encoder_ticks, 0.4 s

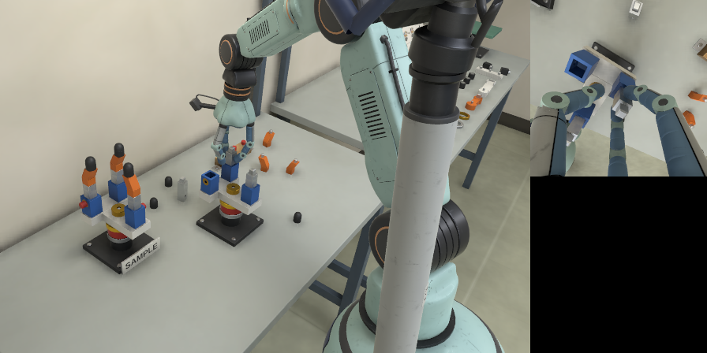R joints 18 21 99 7 54 68, 455 -132 972, -2 7 -100, 0 -100 -7, 25, tips 0 -29 147, 16 7 149, -15 6 149. Torso joints 253. Base. Camera -135 672 1609, 43 -70 -57, -81 -58 11
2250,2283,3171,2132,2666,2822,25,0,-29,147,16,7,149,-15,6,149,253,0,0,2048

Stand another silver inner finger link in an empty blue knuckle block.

2251,2272,3161,2131,2688,2823,38,0,-35,147,25,12,148,-24,12,148,253,0,0,2048
